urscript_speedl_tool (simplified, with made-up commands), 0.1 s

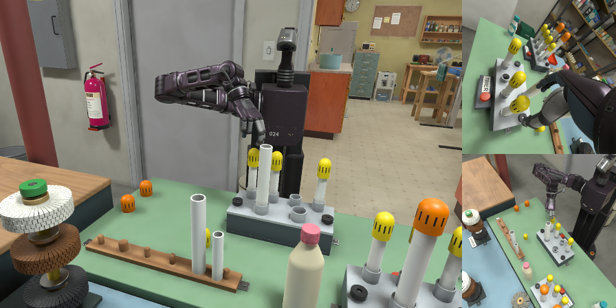R 70 292 860, 2 100 1, 55 0 -84, 63, tips 13 1 104, 20 76 106, 6 77 105, -8 34 50, -18 33 46. Base. Camera 1451, 1 37 93, 100 -3 0

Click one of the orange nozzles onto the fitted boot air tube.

speedl(in_tool([-0.095, -0.078, -0.074, 0.00, 0.00, 0.00]), a=5)
rq_move(55)
set_thumb([0.000, 0.000, 0.000])
set_index([0.000, 0.000, 0.000])
set_middle([0.000, 0.000, 0.000])
set_ring([0.000, 0.000, 0.000])
set_little([0.000, 0.000, 0.000])
set_base([0.000, 0.000, 0.00])
